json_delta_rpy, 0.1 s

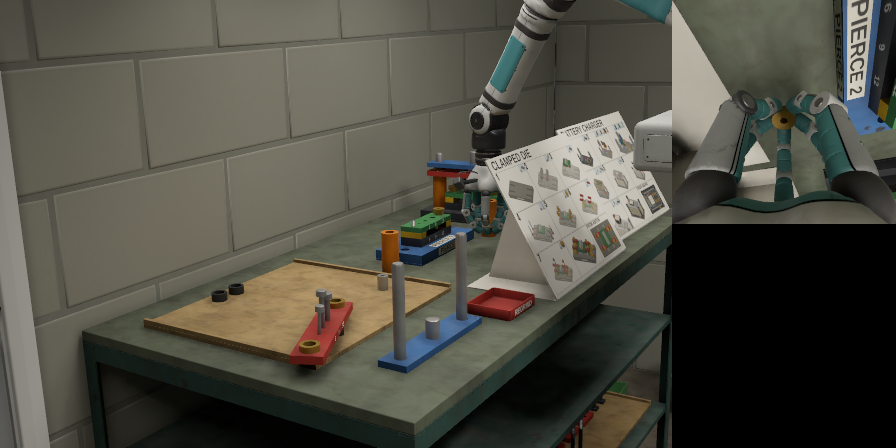R 602 -158 60, 1 0 -100, 35 -94 0, 21, tips 0 -18 146, 17 -5 145, 11 15 146, -11 16 145, -18 -6 145. Base. Camera -247 1588 544, 58 -78 -23, -81 -58 -4

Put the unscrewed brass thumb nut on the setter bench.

{"arm": {"position": {"x": -0.8, "y": -0.4, "z": -8.1}, "rotation": {"roll": 0.1, "pitch": 0.0, "yaw": -3.9}, "grip": 0.04}}
